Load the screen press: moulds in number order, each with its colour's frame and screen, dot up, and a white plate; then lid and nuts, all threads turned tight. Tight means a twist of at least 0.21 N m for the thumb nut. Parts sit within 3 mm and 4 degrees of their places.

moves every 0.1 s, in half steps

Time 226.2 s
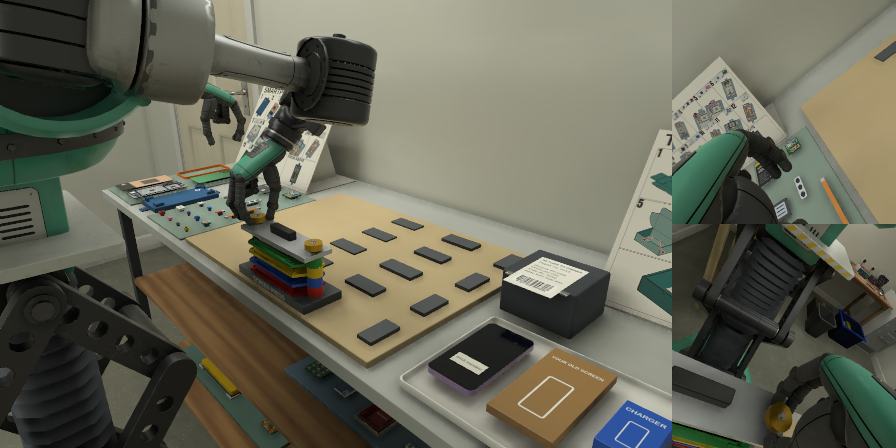C522 R456582463499600500411499454025t514523625i524564625m506563625r491540559l479540554e495517399 L429558537500600500422500437050t515486624i523421625m506421625r490459566l478461560e327499502

R501500498499532502500e518500473
R501500498499540502500r499501498l500501498
R500500500500540500500
R500500500500528500500t512535487r499501499
R500500500500492500500
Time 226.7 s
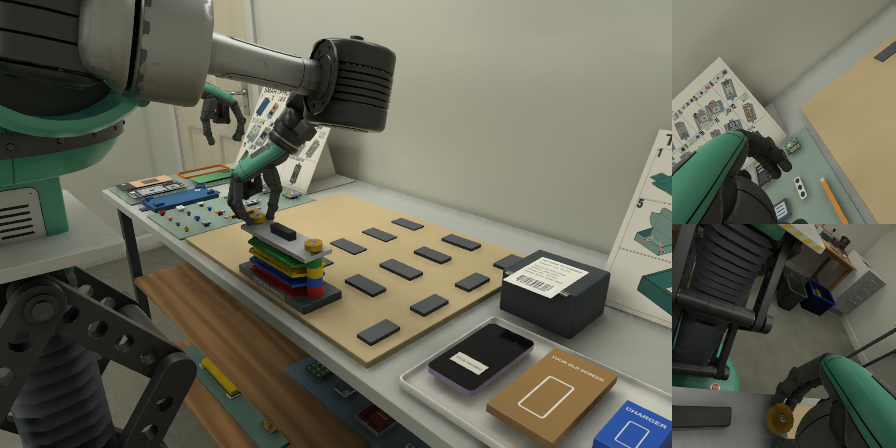C522 R456581462499600500402499482024t505524624i524562625m507564625r490542556l478541551e499517392 L429558537500600500422500437050t515486624i523421625m506421625r490459566l478461560e327499502

Rt518535487m498484493r500502500l500501500
hold
hold
hold
R501500498499486502500t512526493i497490497m500489496
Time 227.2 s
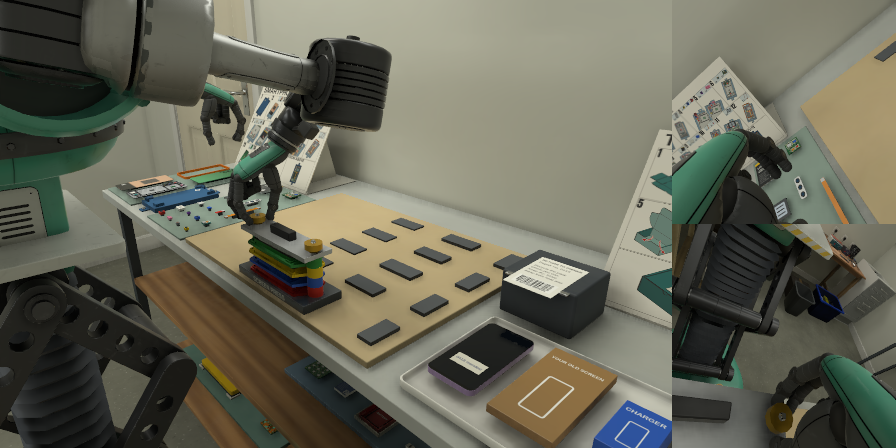C522 R456581463499600500403499474024t508524624i525563625m506563625r490543556l478542551e498517394 L429558537500600500422500437050t515486624i523421625m506421625r490459566l478461560e327499502

R501498498499470502500t504508499i499497499m500497499
R498500499499468502500t499499500i501500500m500501500
R500500497500478500500t498499500i501501500
R501500498500488500500t497498500i500501500m500503500
R501500498t499497500i500502500m500503500
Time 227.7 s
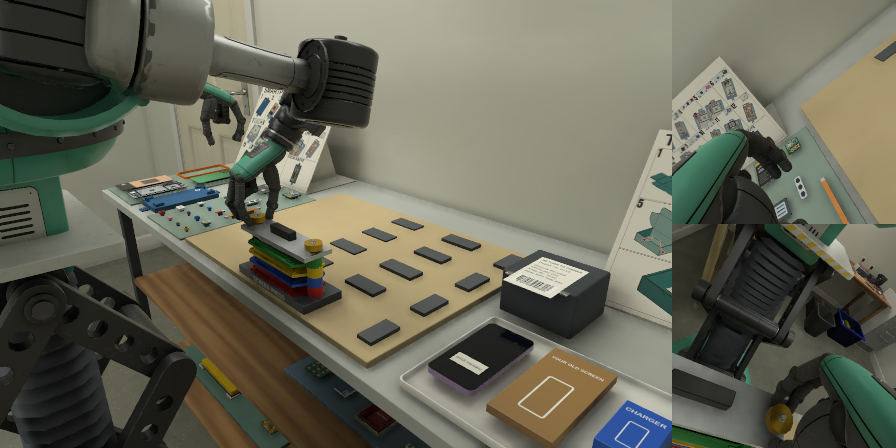C522 R456581462499600499411499454028t509522624i525565625m505565625r490543556l478542551e495517399 L429558537500600500422500437050t515486624i523421625m506421625r490459566l478461560e327499502

Rt501495500i500506500m500507500r500499502l500499501
Rt504498500i499508500r500498504l501498503
Rt506500500i499507500m501504500r500498506l501498506
Rt505502500r500500504l500500504
Rt503506500i500497500m501498500r500499506l500499505
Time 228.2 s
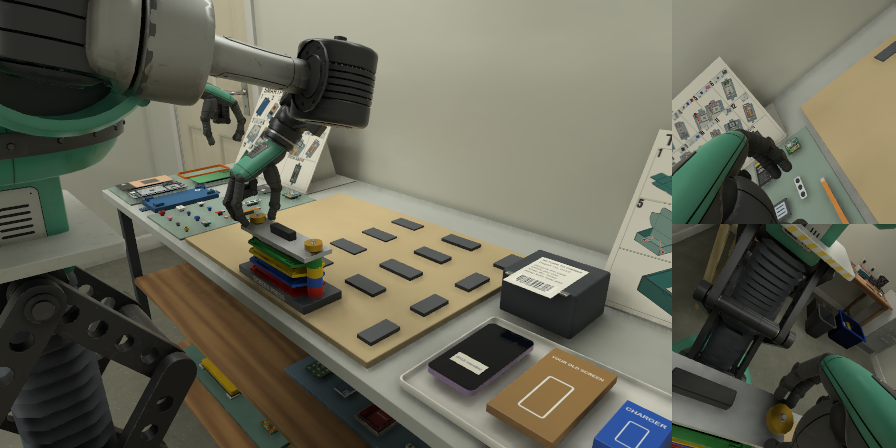C522 R456581462499600499411499454038t513520624i524573625m506572625r490541562l478540556e495517399 L429558537500600500422500437050t515486624i523421625m506421625r490459566l478461560e327499502

R499500502t502507500m500496500
R499498504t501506500i500496500m500495500
R497498503t501501499i500496500m500495500
Rt500500499i500496500m500495500
Ri500496500m500495500
